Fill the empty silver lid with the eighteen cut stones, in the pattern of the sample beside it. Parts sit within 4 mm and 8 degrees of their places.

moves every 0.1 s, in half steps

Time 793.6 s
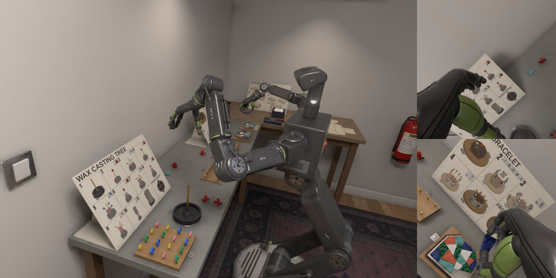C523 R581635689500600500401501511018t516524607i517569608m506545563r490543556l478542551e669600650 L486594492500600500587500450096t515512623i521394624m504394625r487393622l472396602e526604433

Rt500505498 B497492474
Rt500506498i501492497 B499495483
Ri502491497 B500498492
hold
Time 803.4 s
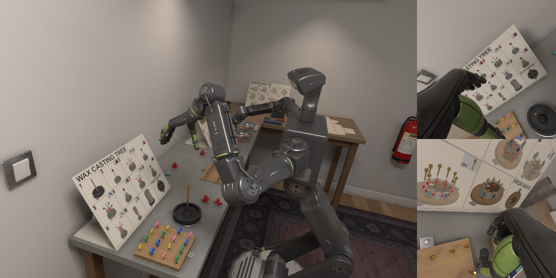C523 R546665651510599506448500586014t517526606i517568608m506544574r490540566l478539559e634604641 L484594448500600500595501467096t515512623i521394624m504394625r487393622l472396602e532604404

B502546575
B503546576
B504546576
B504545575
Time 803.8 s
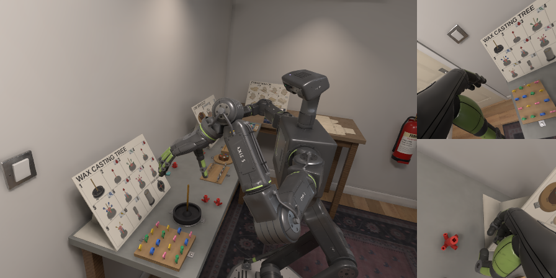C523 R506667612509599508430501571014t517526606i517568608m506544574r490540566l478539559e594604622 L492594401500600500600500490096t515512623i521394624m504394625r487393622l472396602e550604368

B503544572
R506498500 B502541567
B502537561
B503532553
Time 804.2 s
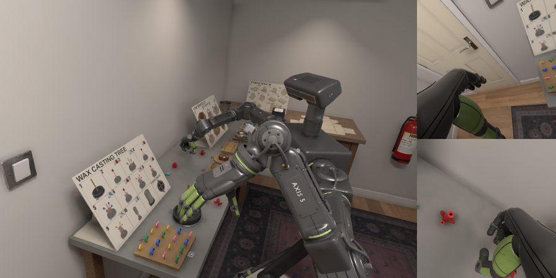C523 R481666571507599510417500556014t517526606i517568608m506544574r490540566l478539559e564604598 L510594361500600500599500510096t515512623i521394624m504394625r487393622l472396602e574604340

B503527544
B502521534
B502514523
B501507511
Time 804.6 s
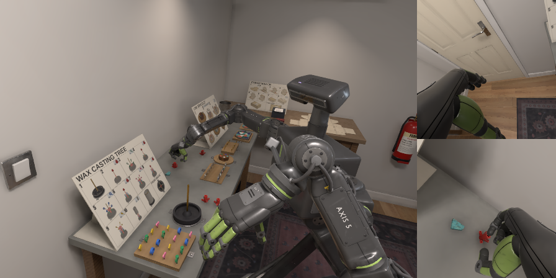C523 R472666551506599511412500548014t517526606i517568608m506544574r490540566l478539559e550604583 L520594344500600500598500519096t515512623i521394624m504394625r487393622l472396602e588604328

hold
hold
hold
hold
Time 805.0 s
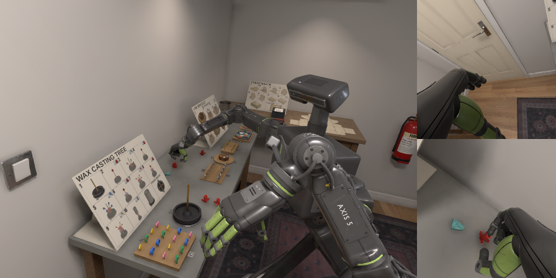C523 R472666552506599511412500548014t517526606i517568608m506544574r490540566l478539559e550604582 L520594345500600500598500519096t515512623i521394624m504394625r487393622l472396602e588604327

hold
hold
hold
hold
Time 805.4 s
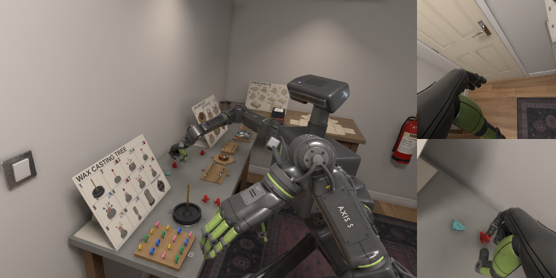C523 R472666551506599511412500548014t517526606i517568608m506544574r490540566l478539559e550604582 L520594344500600500598500519096t515512623i521394624m504394625r487393622l472396602e589604327

R486502496500496500500
R468502489500492500500
R451510481500490500500
R442522479500486500500
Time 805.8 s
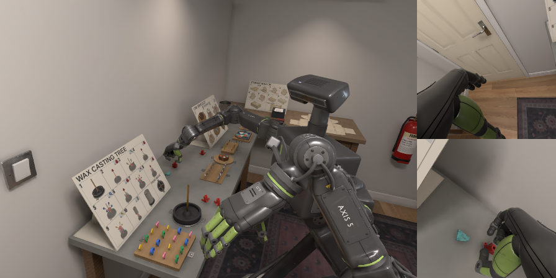C523 R463668548506599511409501542014t517526606i517568608m506544574r490540566l478539559e545604579 L520594344500600500598500520096t515512623i521394624m504394625r487393622l472396602e588604327

R458546485501484502500
R482564495501484502500
R498560501501488502500
R502542501499494502500
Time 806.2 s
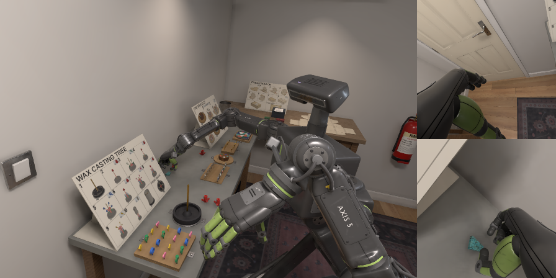C523 R459679547504599512405500532014t517526606i517568608m506544574r490540566l478539559e540608576 L520594344500600500598500519096t515512623i521394624m504394625r487393622l472396602e589604327

R502522499
hold
hold
hold
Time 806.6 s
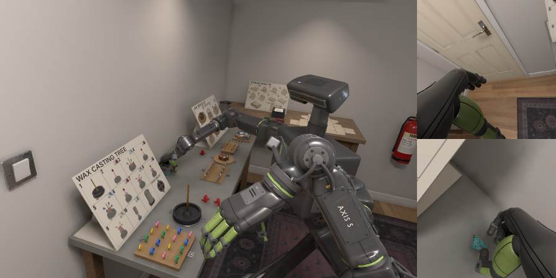C523 R459681547504599511405500532014t517526606i517568608m506544574r490540566l478539559e540609576 L520594344500600500598500519096t515512623i521394624m504394625r487393622l472396602e589604327

R502502501500498500500
R504504499500494500500
R507508496502490499500
R507510494500490500500
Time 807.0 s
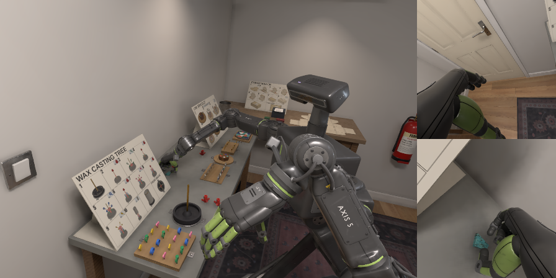C523 R460682546504599512404500527014t517526606i517568608m506544574r490540566l478539559e540609576 L520594344500600500598500519096t515512623i521394624m504394625r487393622l472396602e589604327

R505510496
R502512499
R502514499
R502514499e495494497
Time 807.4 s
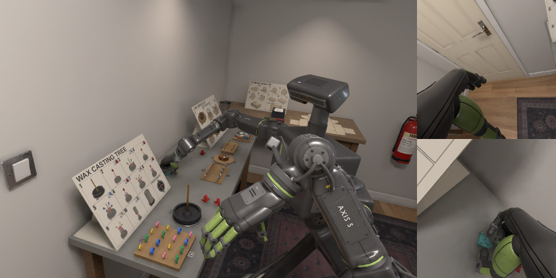C523 R460684546503599511403500526014t517526606i517568608m506544574r490540566l478539559e541610576 L520594344500600500598500519096t515512623i521394624m504394625r487393622l472396602e589604327

R502512499
R500510500
R502510501
R502500499
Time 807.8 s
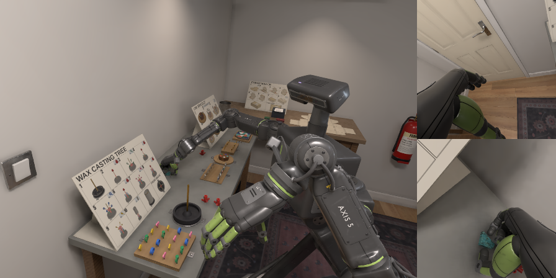C523 R460685546503599511403500526014t517526606i517567607m506544574r490540566l478539559e540609576 L520594344500600500598500519096t515512623i521394624m504394625r487393622l472396602e588604327

hold
hold
R502502501
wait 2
R502498501
